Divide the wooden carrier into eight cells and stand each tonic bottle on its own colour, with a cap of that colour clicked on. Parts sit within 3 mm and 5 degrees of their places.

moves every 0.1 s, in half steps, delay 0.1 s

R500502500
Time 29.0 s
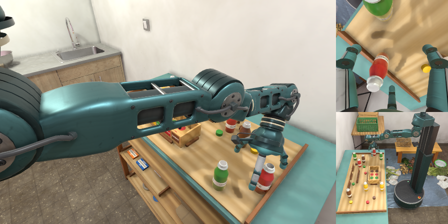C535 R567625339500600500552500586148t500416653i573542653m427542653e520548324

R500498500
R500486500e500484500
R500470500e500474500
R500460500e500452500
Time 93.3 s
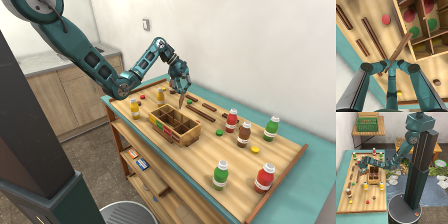C535 R511608441516599503406514532000t500488653i506503652m494503651e444579398

R476502409503552505500
R478504419503558503500
R486508440503546503500
R492512461501530502500
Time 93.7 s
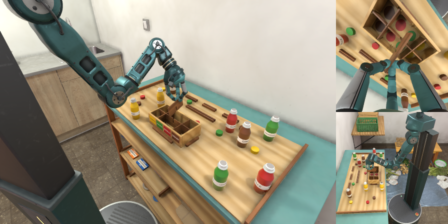C535 R505608420513599501429509570000t500488653i506503652m494503651e441583390

R497510480498516501500
hold
hold
hold
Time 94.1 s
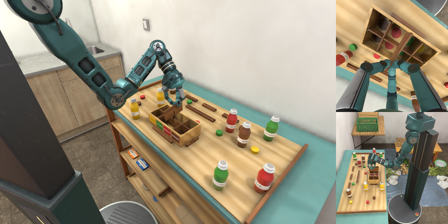C535 R504609417513599500437509577000t500488653i506503652m494503651e441583389

hold
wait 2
R502502499
hold
hold
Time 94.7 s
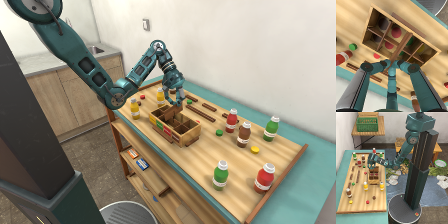C535 R504609417513599499436509577000t500488653i506503652m494503651e442583390

hold
R498508499502500499500
R496514499
R496516499
R498516499
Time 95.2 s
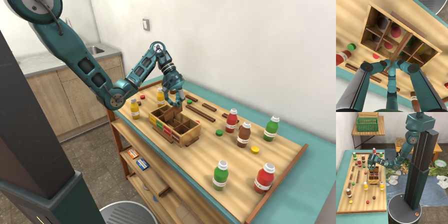C535 R504611418513599500436508577000t500488653i506503652m494503651e441583389

R499514498
R499510496
R497506495
R494504493
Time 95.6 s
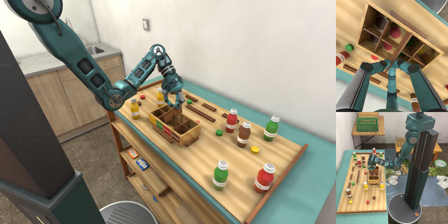C535 R503614417513599500436508577000t500488653i506503652m494503651e440584388

R497504495499502502500
R501508498497502505500
R504514501494500510500
R505518503492500510500
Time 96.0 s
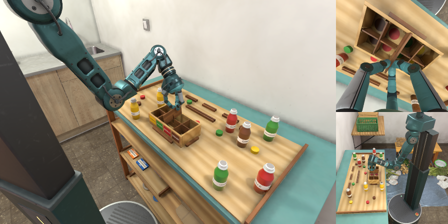C535 R503615417511599498437508577000t500488653i506503652m494503651e440584389

R505524503492500508500
R504528501495500505500
R504530499
R501532498
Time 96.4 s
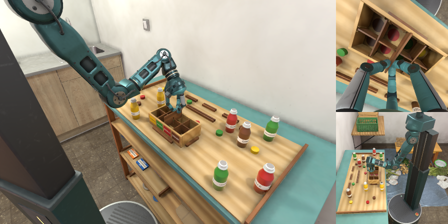C535 R504620418505600494436508577000t500488653i506503652m494503651e443582391

R499534498
R499534498
R499528498
R499520498
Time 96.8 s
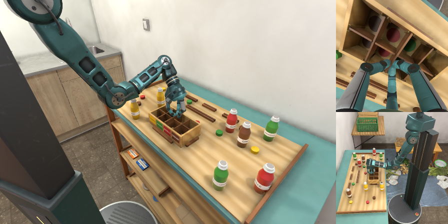C535 R504627418505600494436508577000t500488653i506503652m494503651e442583390

hold
hold
hold
R501502498499500502500t500512493i486492491m513493491
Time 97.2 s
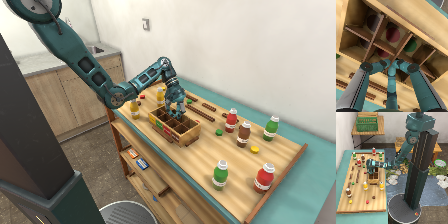C535 R504629418505600494436508577000t500488653i506503652m495503651e442583390

Rt500504498i495497497m504497497
R499500498t500499500i501500500m499500500
Rt500499500i501501500m499501500
R501498498t500499500i501501500m498501500
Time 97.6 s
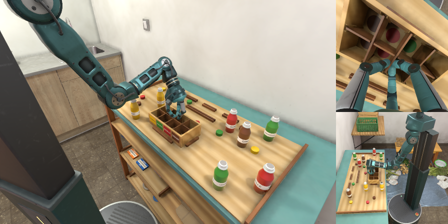C535 R504628418504600493436508577004t500486653i507504652m493504652e442583390

R501494498t500498500i502501500m498501500
R499486498t500495499i506503499m493504500
R499482498t500494499i508504500m491505500
R499486498t500497499m493504500
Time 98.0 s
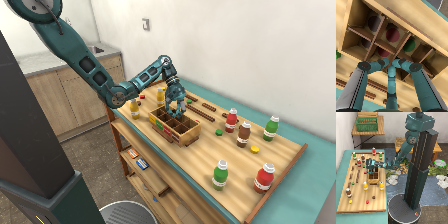C535 R504626418504600493436508577014t500481653i512507652m488507652e442582391

Rt500501500m496502501
Rt500502500
Rt500501500
R499500498t500497500i503502500m497502500
R499488498502496499500t500491500i508504500m492504500
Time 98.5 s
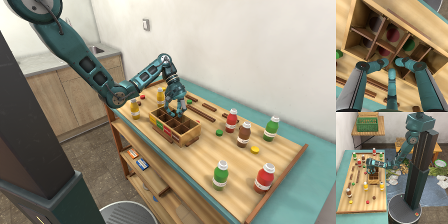C535 R504625418504600493436508577020t500482652i516509652m484509652e443582391

R499474502502492499500
R492470510500482500500
R489470520500470500500
R487476522501466502500
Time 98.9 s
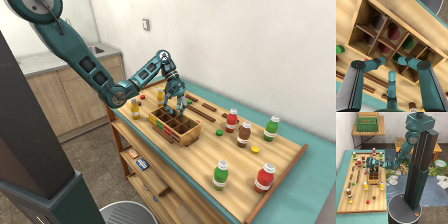C535 R503619420505600494429508570037t500473652i523513652m477513652e441583391

R488484524502466501500
R488488524502466499500
R486490526502466499500
R479486539502470501500
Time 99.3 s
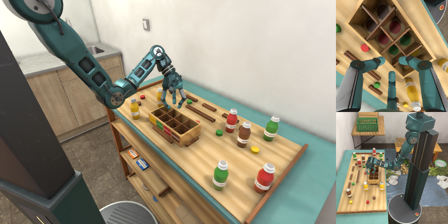C535 R501616426506600496413507549038t500473652i523514652m476514652e439583391

R473482553501474504500
R467476569501474504500
R462472581503474503500
R459472586503476505500
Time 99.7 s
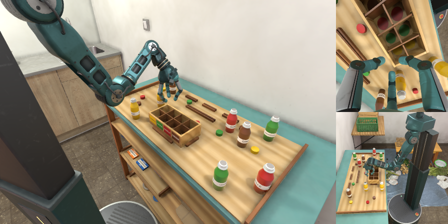C535 R495612437504600498405505532038t500473652i523514652m476514652e439582395

R460474583502476506500
R463486578501474504500
R466498567503474503500
R476508548503478503500
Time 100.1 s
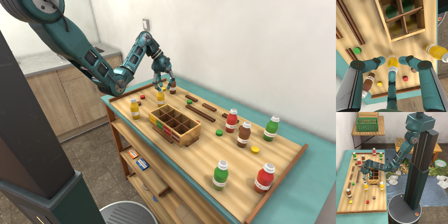C535 R487607456502600499401502513038t500473652i523514652m476514652e438577406

R485512529502484501500
R495508512
hold
hold
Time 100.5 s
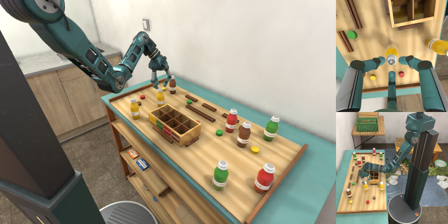C535 R483608464500600500400500501038t500473652i523514652m476514652e437576408

hold
R499502496
hold
hold
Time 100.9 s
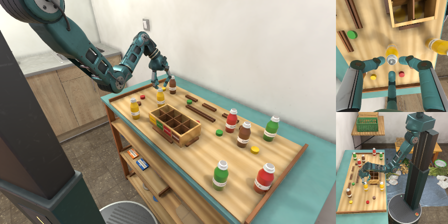C535 R483609464500600501400500501038t500473652i523514652m476514652e437576408

R499500496
hold
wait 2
R499518498t500505500i496498500m504497500
R500532500499498502500
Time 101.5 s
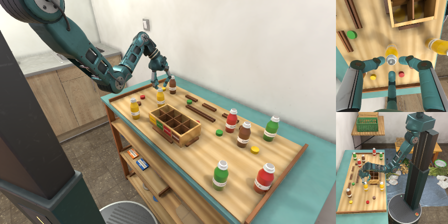C535 R483609464500600501400500501038t500473652i523514652m476514652e437576408

R500528500t500505500i496498500
R501516498500500500500t500505500i496497500m505497500
Rt500505500i496498500
Rt500505500i496498500m504497500
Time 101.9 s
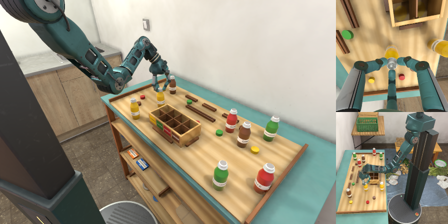C535 R483614465499600500400499501026t500480652i519511653m482511653e437577407

Rt500499500i496497500m505497500
R499500496t500501499i498499499m502499499
R500492494t500508496i491495495m509495495
R503478487500498500500t500515494i484491491m516491491
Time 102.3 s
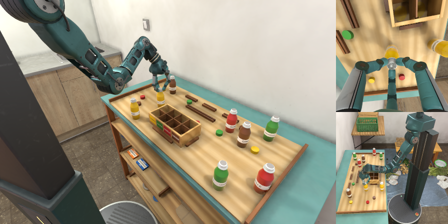C535 R483614464499600500400499501022t500480653i517510653m484509653e437577407

R508456475500496500500t500518492i480488488m520488488
R512438461500494500500m519489488
R515428448502492499500t500516492
R515430442500492500500
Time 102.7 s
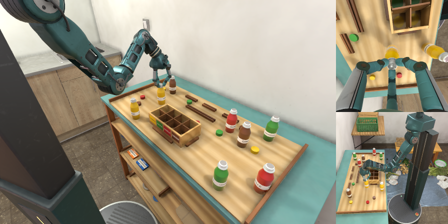C535 R485603459500600500400500497019t500483652i516509652m485509652e438577406

R517446433498490501500
R522466428500488500500
R523490423500488500500
R522506426500488500500
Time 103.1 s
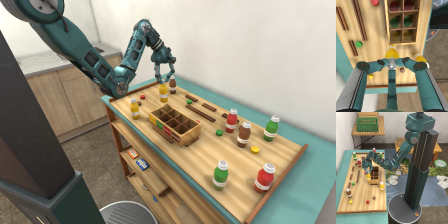C535 R489593442500600500401500488019t500483652i516509652m485509652e442579399

R516512444500490500500
R509510464
R504506482498498501500
hold
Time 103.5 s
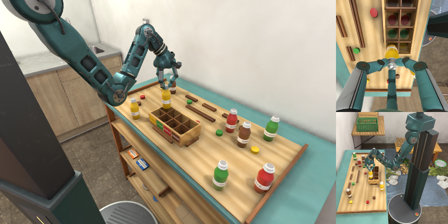C535 R492595434500600500401500483019t500483652i516509652m485509652e441582394

hold
hold
hold
R499500496
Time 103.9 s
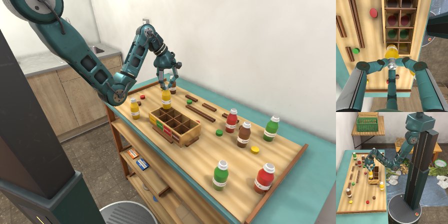C535 R492595434499600500401499483019t500483652i516509652m485509652e441582394

R499506498
R499516498
R499532498
R499552498
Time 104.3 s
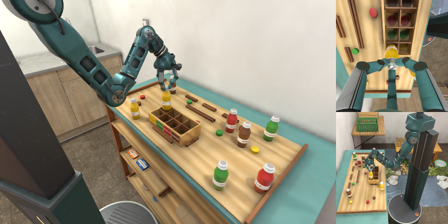C535 R492598434500600500401500483019t500483652i516509652m485509652e441582393

R499560496
R499556496
R499540498
R499526498
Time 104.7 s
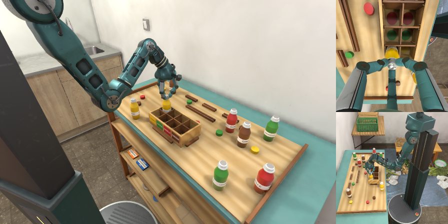C535 R492610434499600499401499483019t500483652i516509652m485509652e436585388

R499512498i481488488
R499504496i481488488
Ri481488488
Ri481488488
Ri481488488
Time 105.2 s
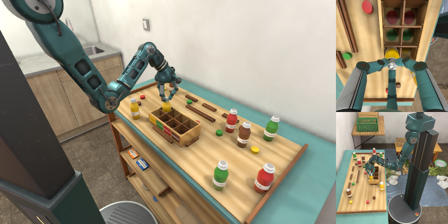C535 R492612434500600500401499483019t500483652i516509652m485509652e435585387

Rt500508496i490493495m510494495
R501498498t500501500i499500500m501500500
Rt500499500i501500500m499500500
R499498498t500499500i501501500m499501500
R499494496t500498499i502501499m498501499
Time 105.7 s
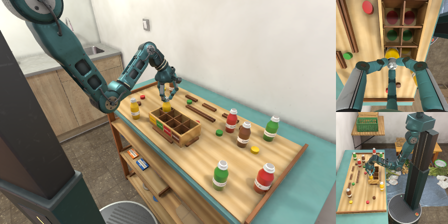C535 R492612434500600500401499483022t500481653i517510653m483510653e435585387

R499490496t500498499i502501499m498501499
R497486497t500493500i506504500m493504500
R489482499500496500500
R469480502500490500500
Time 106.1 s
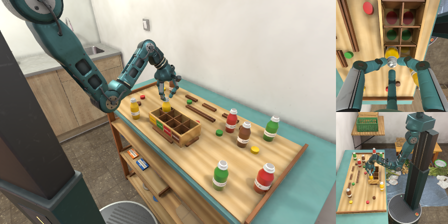C535 R491609434500600500401500483031t500476652i521512652m480512652e436585388

R443480503500480500500t500498500m498501500
R422486504500472500500t500499500
R412496505500470500500
R406504506501468502500
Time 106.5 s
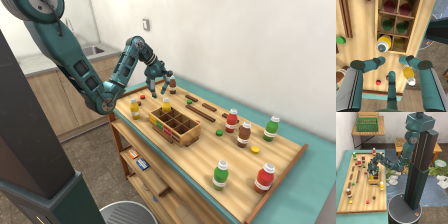C535 R478605436500600500406500467038t500473652i524514653m476514652e431586386

R406506506501466502500
R410508505501468502500
R417510506501470502500
R435512505502476501500
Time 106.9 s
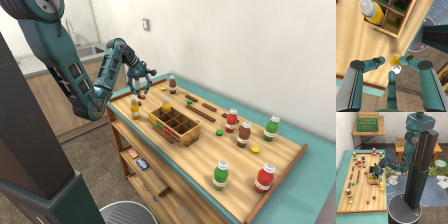C535 R458606437500600500416500445038t500473652i524514653m476514652e422589379

R457514501502484501500
R479512499501492502500
hold
hold
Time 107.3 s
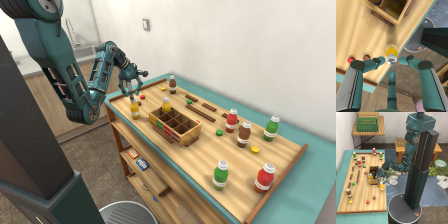C535 R449609438500600500423500436038t500473652i524514653m476514652e419589374

R504502499
hold
R505502497
R505510497t500505500i496497500m504498500
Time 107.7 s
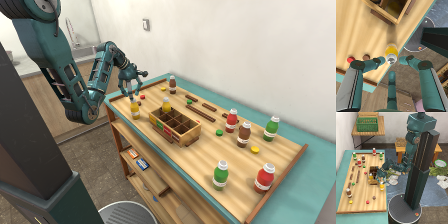C535 R449609438500600500423500436038t500473652i524514653m476514652e419589375

R504524499
R502530499t500505500i496497500m504498500
R503522497t500505500i495497500m504498500
R503512497t500505500i495497500m504498500
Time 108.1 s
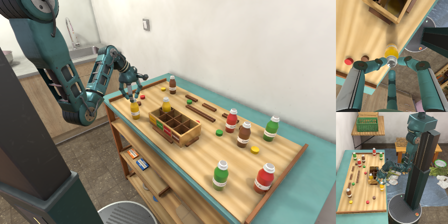C535 R448613439500600500423500436029t500478652i520512653m480512652e419589373

Rt500499500m504498500
R504504499i495497500m504498500
Ri500500499m504498500
R503496497m504497500
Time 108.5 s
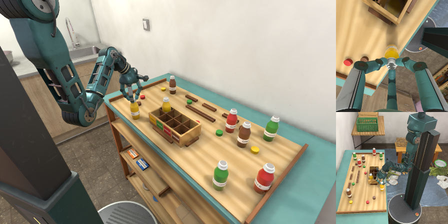C535 R449614438500600500423500436023t500478653i516509653m484509653e419589372

R507484496500502500500t500504499i495497498m504497498
R518466491499506498500t500510496i487492494m511494494
R533448483500510500500t500513495i484490492m513493492
R548436477500514500500t500508497i489494495m509495495
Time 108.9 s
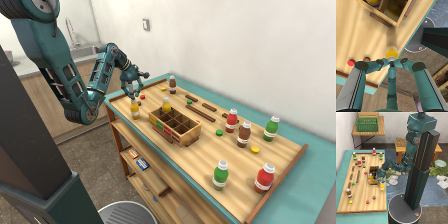C535 R451609437500600500421500439009t500484650i509505650m491505650e420589374

R557432474500518500500t500505498i493496496m507496496
R565442472500520500500t500496504i503502504m497502504
R572458468500522500500t500497504
R550480478498514501500i502501504m498501504
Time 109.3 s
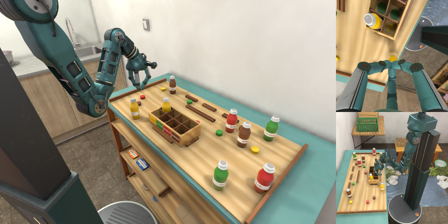C535 R464595432500600501413501450004t500487650i507504650m492505650e427587384

R520496490t500503501i499499501m502499501
Rt500504500i497498500m504498500
Rt500505500i496498500m505497500
Rt500505500i496498500
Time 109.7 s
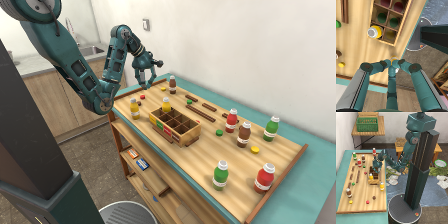C535 R469593430500600500411500454003t500489652i507504652m492504653e430586386

Rt500505500
Ri498499499
R491500496t500503498i495497497m506497497
R485508500500496500500t500497499i501500498m500500498
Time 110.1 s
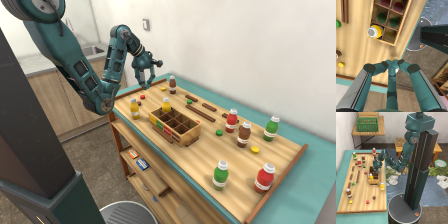C535 R468593430500600500411500454000t500492653i507504654m493504654e429587386

R477518508500492500500t500487499i510506499m490506499
R461534517500486500500t500482500i516509500m484509499
R444546523500482500500i515509500m484509500
R436550525502480499500
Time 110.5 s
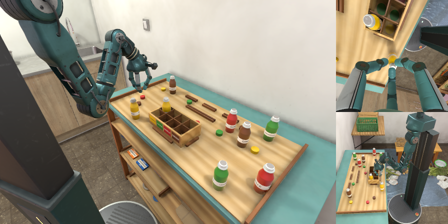C535 R460598433501600499415500447024t500478653i517510653m484509653e425588383

R440548522502480501500m495503500
R456540514501486502500
R477528506500492500500
R492514502
